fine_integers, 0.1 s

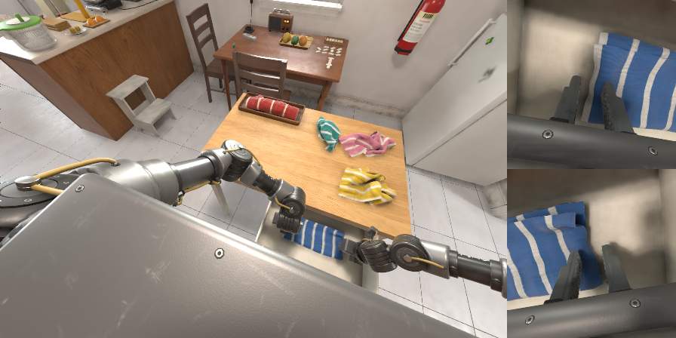R 355 -296 740, 23 5 -97, 1 -100 -5, 27. L 356 -36 741, 23 -5 -97, -1 -100 5, 27. Base. Camera 115 25 1519, 50 20 -84, 37 -93 0
35486,-29615,73969,-30652,12,-3609,2673,35626,-3616,74066,30667,12,3642,2672,0,0,0

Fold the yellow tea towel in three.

34977,-29622,76256,-30743,8,-3365,2973,35074,-3543,76256,30737,8,3471,2973,1,0,0
